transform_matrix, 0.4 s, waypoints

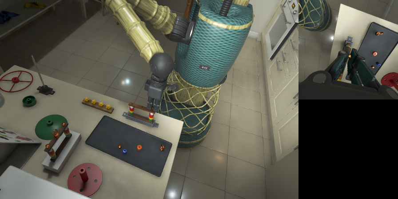R 627 -195 140, 1 0 -100, 100 -2 1, 8. Base. Camera 1188 -121 818, -65 -11 -75, -29 95 11
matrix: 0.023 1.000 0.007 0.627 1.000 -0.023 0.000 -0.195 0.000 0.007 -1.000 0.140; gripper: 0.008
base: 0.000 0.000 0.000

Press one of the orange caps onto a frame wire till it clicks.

matrix: 0.024 1.000 0.008 0.625 1.000 -0.024 0.002 -0.196 0.003 0.008 -1.000 0.132; gripper: 0.000
